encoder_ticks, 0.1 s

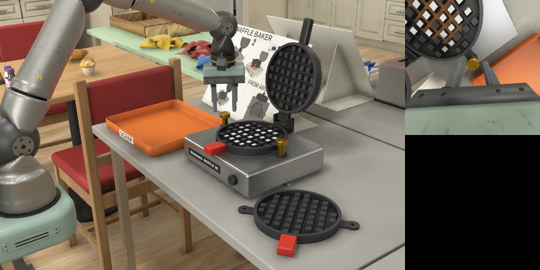R joints -9 30 -23 87 12 66 107, 590 -74 131, -1 0 -100, -83 55 0, 42. Torso joints 368. Camera -157 -1135 607, 49 78 -40, 83 -55 -4
1950,2390,1785,3036,2187,2798,3263,42,368

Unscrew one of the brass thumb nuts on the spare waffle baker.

1948,2399,1785,3052,2192,2771,3272,42,368
